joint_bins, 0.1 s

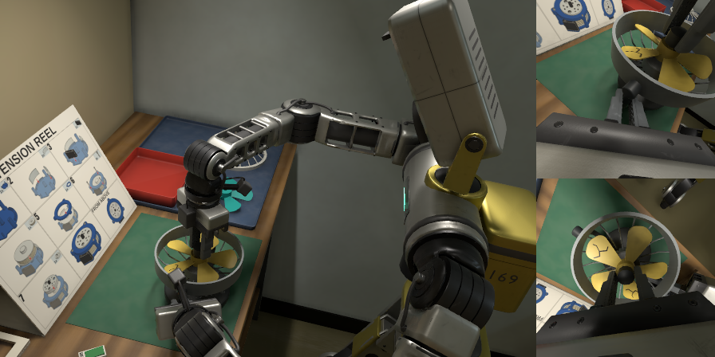R joints 91 0 -87 68 -90 93 -165, 475 56 991, 0 0 -100, -79 61 0, 30. L joints 20 45 -25 108 -101 55 -34, 479 147 916, 42 -71 -57, -86 -51 0, 12. Torso joints 425. Base. Camera 259 761 1670, 12 -82 -56, -97 -22 12

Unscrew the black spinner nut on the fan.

128 128 128 128 128 128 170 97 128 128 128 128 128 128 128 0 128 128 128 128
